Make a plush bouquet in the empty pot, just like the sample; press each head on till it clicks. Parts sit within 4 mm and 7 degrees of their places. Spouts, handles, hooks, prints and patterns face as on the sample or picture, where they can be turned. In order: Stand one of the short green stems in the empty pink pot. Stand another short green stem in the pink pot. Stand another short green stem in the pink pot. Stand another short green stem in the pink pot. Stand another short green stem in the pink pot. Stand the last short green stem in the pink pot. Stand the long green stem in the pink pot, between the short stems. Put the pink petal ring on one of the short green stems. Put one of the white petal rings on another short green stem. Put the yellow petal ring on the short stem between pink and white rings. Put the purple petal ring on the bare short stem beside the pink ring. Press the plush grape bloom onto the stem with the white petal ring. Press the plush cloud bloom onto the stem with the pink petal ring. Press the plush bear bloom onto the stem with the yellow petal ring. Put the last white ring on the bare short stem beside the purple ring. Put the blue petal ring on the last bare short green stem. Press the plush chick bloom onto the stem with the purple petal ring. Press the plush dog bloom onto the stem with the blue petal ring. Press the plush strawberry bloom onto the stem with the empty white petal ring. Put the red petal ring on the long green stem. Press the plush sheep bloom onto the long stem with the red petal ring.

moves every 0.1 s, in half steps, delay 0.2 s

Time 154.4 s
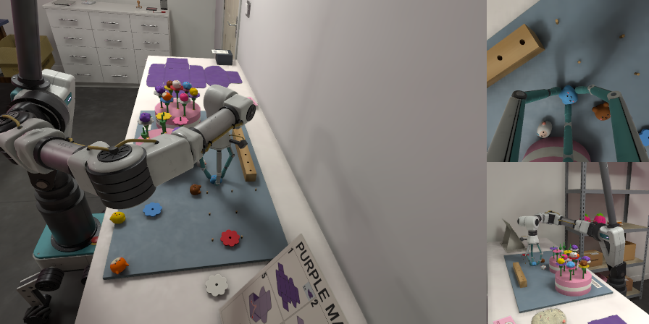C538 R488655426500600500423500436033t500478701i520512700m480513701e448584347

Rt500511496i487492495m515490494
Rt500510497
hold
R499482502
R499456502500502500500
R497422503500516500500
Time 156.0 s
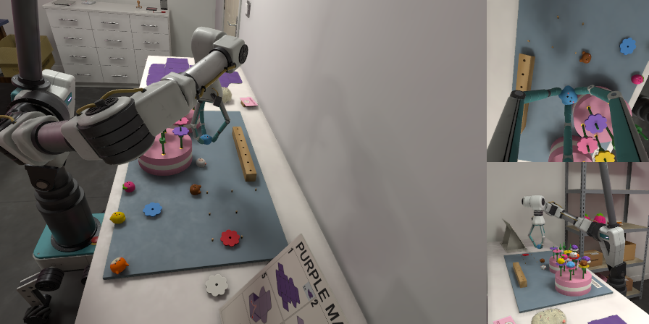C538 R473618442500600500405500531031t500479698i519511699m480512699e445562359

R403458597500580500500
R410468589500560500500
R424486575
R447498552
R470502527502504501500t500509498i488493496m514490495
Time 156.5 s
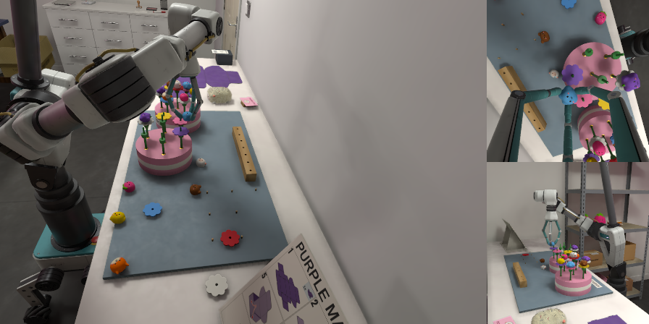C538 R456611459501600499432501574031t500479699i519511699m480512699e443550373

R488500511
hold
Rm515491495
hold
hold
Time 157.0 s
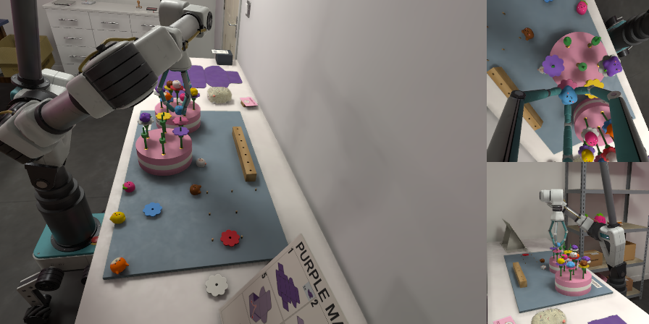C538 R451612464500600500435500576032t500478699i519511699m480511699e443549376

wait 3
R499502502
R500506500500498500500
R500510500500496500500
R501510498
R500512500
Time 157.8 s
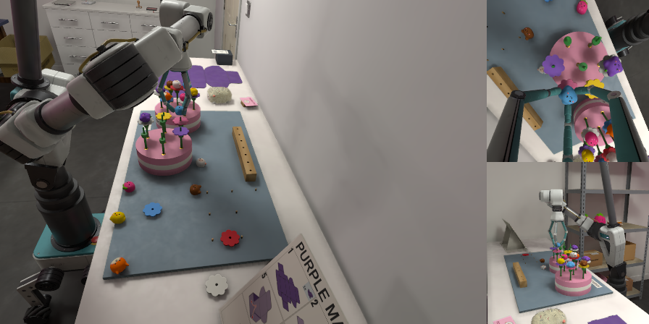C538 R452613464500600500434500575032t500478699i519511699m480511699e444550375

R500512500
R497514500
R497512500
R496512502
R497512503
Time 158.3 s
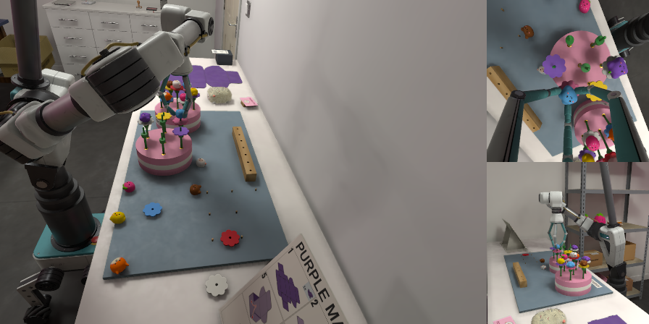C538 R452616463500600500434500575032t500478699i519511699m480511699e444551375

R497514503
R497514503
R497514500
R497512500
R497510500t500512497i486493495m516490494
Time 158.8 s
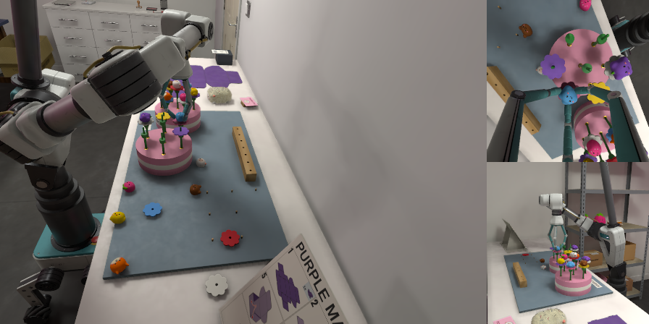C538 R452619463500600500434500575032t500478699i519511699m480511699e445552375

Rt500513496i484491494m518489493
R499508502t500515496i482490494m520488493
hold
hold
R499498502500500500500
hold
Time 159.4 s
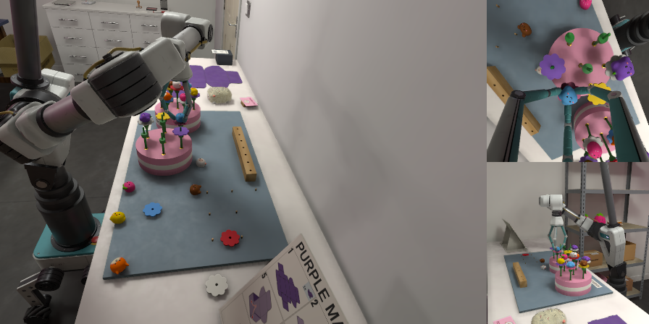C538 R452619463500600501434500575031t500478699i519511698m480511698e445553374

hold
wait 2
R499498502
hold
hold
Rm521487493
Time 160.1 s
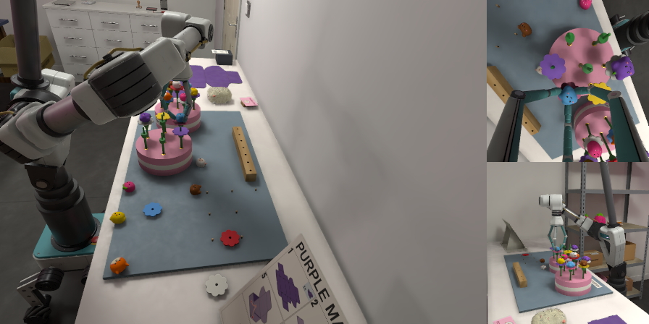C538 R452619463500600501434499575031t500479699i519511698m480512699e445553374

Rm520487493
Rt500507498i492495497m510494497
Rt500499500i500500501m500501500
Ri501501500m499501500
Rt500498500i501501500m499501500
Rt500498500i501501500m498500500
Rt500497500i503501500m497501500
R496498502t500491500i508505500m492504500
Rt500491500i508505500
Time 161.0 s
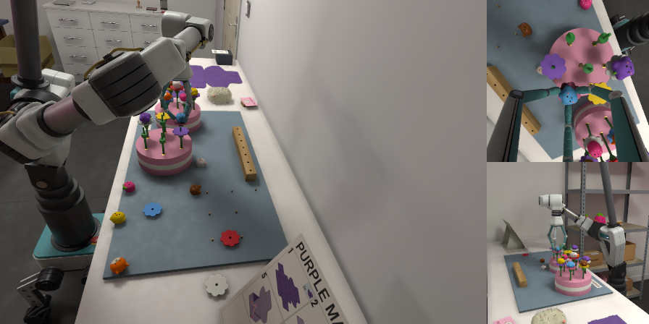C538 R452619463500600501434499575038t500475699i521512699m477513699e445553374

hold
Rt500497501i503501501
hold
hold
R499486502
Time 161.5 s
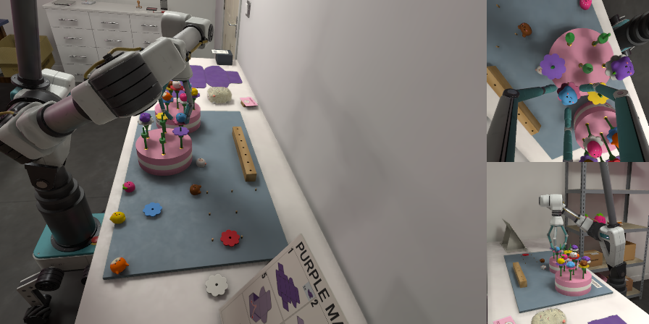C538 R452619463500600501434499575056t500465700i530517700m470517699e445553374

R497466500
R506454479
R517454447
R531476412497502500500
R541506389497504500500
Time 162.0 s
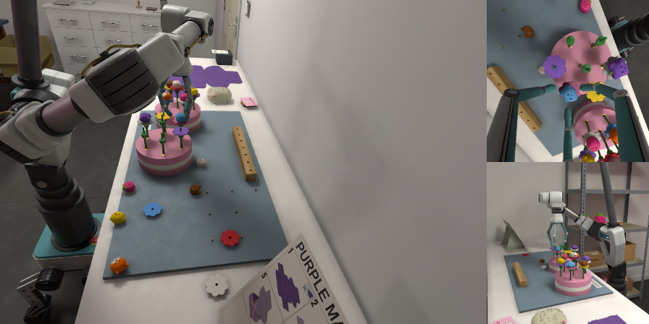C538 R454613459500600501434500575057t500465700i530517700m470517699e444551372

R543530380497506500500
R543544380500508500500
R543550380500508500500e475552395
R542552382500508500500e468550399
R541558386497508500500
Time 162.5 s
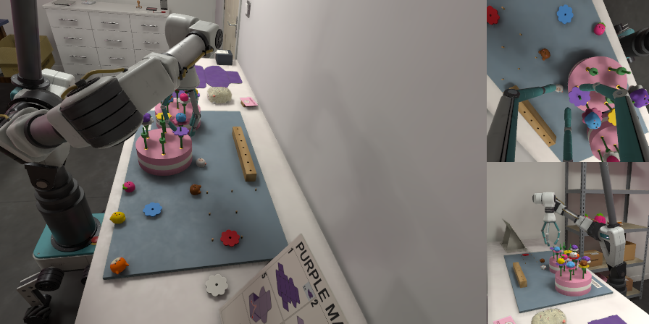C538 R462618436500600501437499577057t500465700i530517700m470517699e440560351

R539568392498508499500
R532586410
R524604429498504499500
R515606456
R509594476
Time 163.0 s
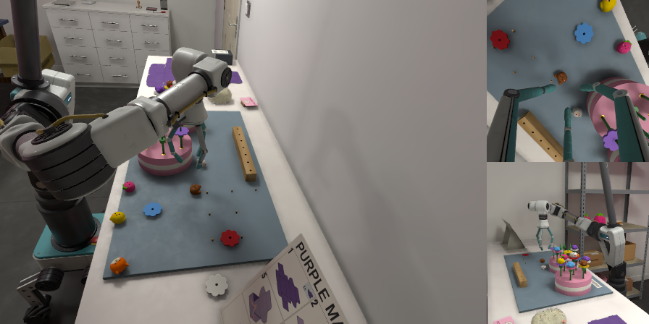C538 R471637413500600500441500580057t500465700i530517700m470517699e434571334

R502564491500502500500
R498534499
hold
hold
hold
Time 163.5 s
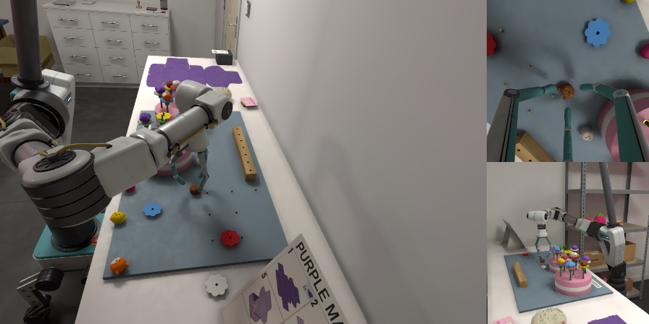C538 R471648411500600500441500581057t500465700i530517700m470517699e434578331

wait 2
R497506503500498500500
R497516503e498504496
R497528500
R497532500
R497528500
R499520502
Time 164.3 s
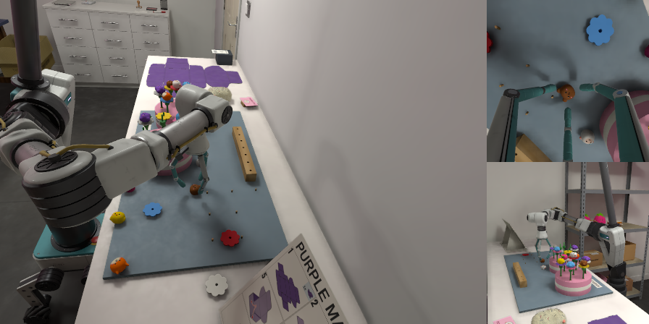C538 R471652411500600500441500581057t500465700i530517700m470517699e434578331

R499512502
hold
hold
hold
hold
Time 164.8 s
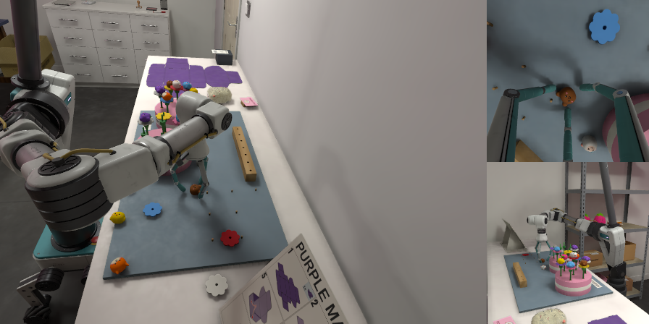C538 R472655411500600500441500581057t500465700i530517700m470517699e434580331

Rt500506500i495497500m504498501
Rt500512500i490494500m509495501
Rt500513500i489494500m510494500
Rt500513500i489494500m511494500
Rt500504499i497499499m505495498
Rt500509496i491495496m513489495
Rt500511495i488493494m516487493
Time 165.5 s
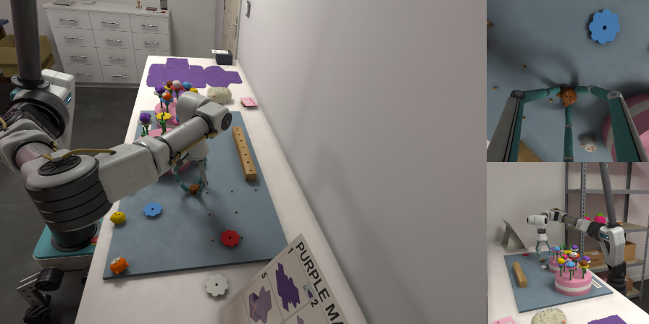C538 R472655411500600500441500581037t500476701i520511700m476516701e434580331

Ri489494496
Ri490497497
Ri495498499m511489496
R496482502t500510497i494498499
R496458502
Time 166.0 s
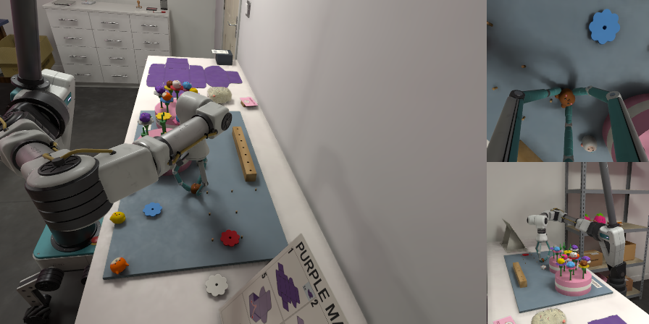C538 R472655411500600500441500581030t500477699i515509697m480514699e434580331

R497424503i493497498m512487495
R499392502498498499500t500510497
R499370504t500511497i493496497m513486495e491454511
R497358507e490444518
R491362524500496500500t500512497i492496498m514486495
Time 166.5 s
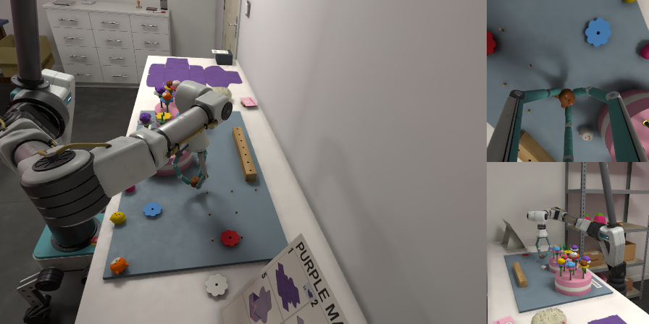C538 R472640411500600500440500580030t500478698i515509697m480513699e433575332

R487374548m514485494
R480398579500496500500
R468428606499496502500t500513496i492495497
R453452621m516484493e532452585
R440468624500496500500e528454590
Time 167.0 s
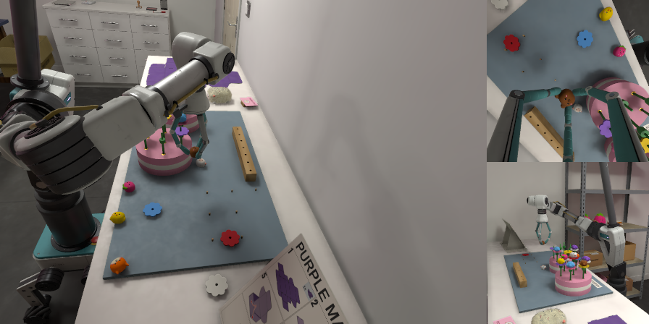C538 R469616422500600500438500579029t500478698i514509698m479512699e436562342

R427472621501496498500t500514496i491494497e518456579
R417474615501496498500m517483493
R410474610500496500500
R407474608
R406478606500496500500
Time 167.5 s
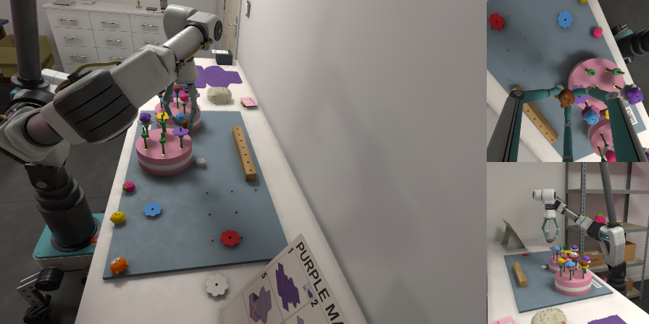C538 R457610444500600499436501577029t500478698i514508697m479512699e440552361

R404488605
R417506592
R436526569e504488555
R460532542502500501500
Ri493495497
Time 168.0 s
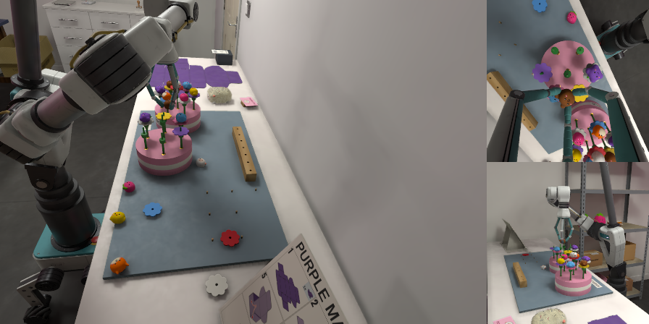C538 R439608466501600499435501576029t500478698i514508697m479512699e441545379

R492510507
hold
hold
hold
hold
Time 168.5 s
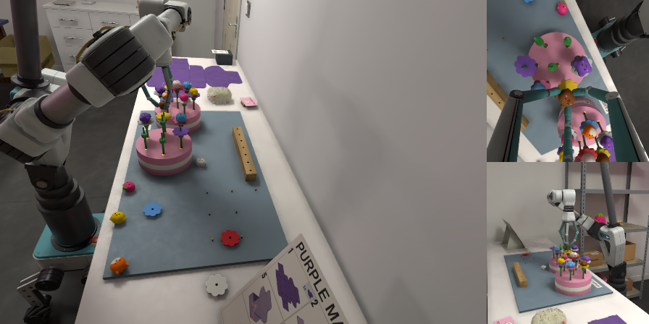C538 R435612469500600500435500576029t500478698i514508697m479512699e441545381

Rt499514496i494495498m517482492
hold
hold
R497500500503498500500
R496504499504496501500
R494508498509494502500
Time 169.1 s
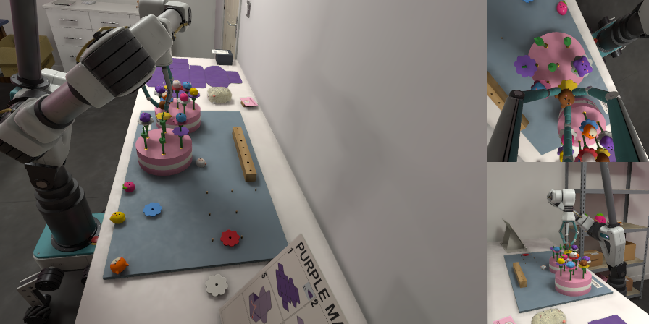C538 R435612469500600500434500576029t500477698i514508697m479512699e441545381

R495512496509494502500
R495512496510494503500i495496498m516482492
R497512497
R496512499504498501500
R496514502
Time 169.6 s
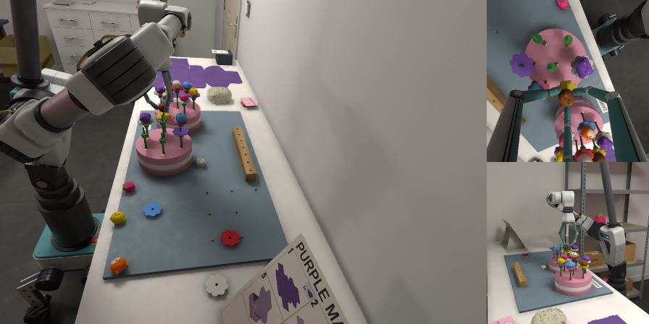C538 R435615469498600506432494573029t500477698i515508697m479512698e443548376

R497514503
R497514503
R499514502
R497512500t499515496i496497499
R497512500
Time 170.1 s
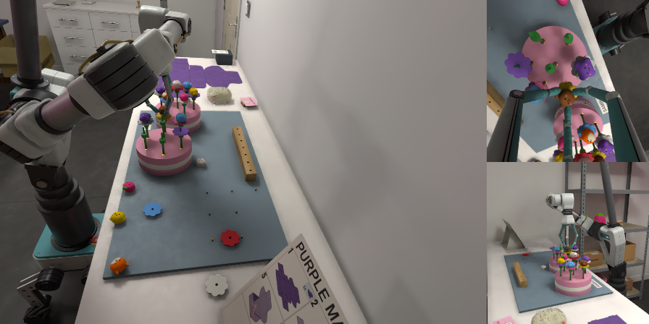C538 R435618469498600507432494573029t500477698i515508697m479512698e444550376

R497512500
R497514503
R497512503
hold
hold
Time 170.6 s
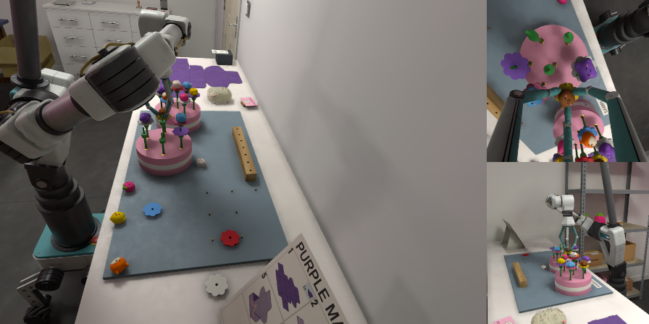C538 R435620469498600507432494573029t500477698i515508698m480512698e444551375

hold
R499498502500500500500
hold
hold
hold
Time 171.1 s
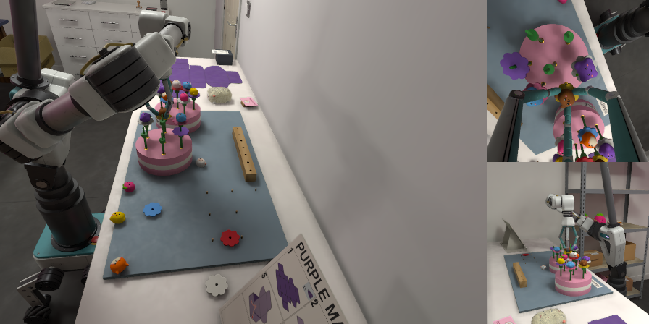C538 R435620469498600507432494573029t500477698i515508698m480512698e444551375

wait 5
Rt499510497i497498499m510489496
Rt500502500i499499500m502497500
Rt500499500i501500500m499500500
Rt500499500i502501500m499500500
Rt500498500i502501500m499500500
R499498502t500498500i503502500m498501500
Rt500492500i509505500m494503500
Rt500488501i514508501m490506501
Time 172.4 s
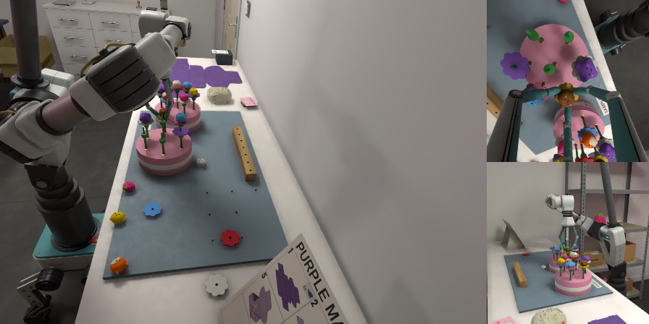C538 R435620469498600507432494573034t500475699i517509698m478513698e444551375

Rt500491501i512508501m492504501
Ri507505501
Rt500499500
hold
hold
